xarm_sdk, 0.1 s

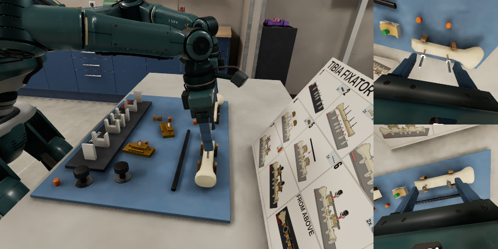R 664 -128 937, 21 0 -98, 1 -100 0, 85. L 663 140 939, 20 -6 -98, -1 100 -6, 85. Base. Camera 679 -619 1225, -12 87 -47, 99 15 2
right.set_servo_cartesian([664.3, -127.5, 936.8, -179.9, -12.0, 0.5])
right.set_gripper_position(657)
left.set_servo_cartesian([662.5, 140.5, 938.9, -176.3, 11.7, -178.8])
left.set_gripper_position(657)
base.move(0.0, 0.0, 0.0)

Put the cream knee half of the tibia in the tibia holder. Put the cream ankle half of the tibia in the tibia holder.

right.set_servo_cartesian([664.3, -127.5, 935.8, -179.8, -12.0, 0.5])
right.set_gripper_position(402)
left.set_servo_cartesian([663.5, 140.5, 938.9, -176.3, 11.7, -178.8])
left.set_gripper_position(402)
